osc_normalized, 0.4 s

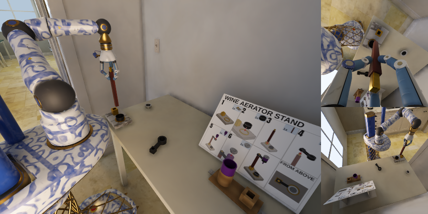R 412 121 300, -1 -1 -100, 92 -40 0, 18, tips 0 -14 147, 15 9 148, -16 9 148. Base. Camera -147 -522 562, 76 43 -50, 50 -87 1

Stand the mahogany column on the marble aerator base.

[0.076, 0.238, -0.102, 0.000, 0.000, 0.000, 0.95, 0.000, 0.000, 0.000, 0.000, 0.000, 0.000, 0.000, 0.000, 0.000, 0.000, 0.000, 0.000]
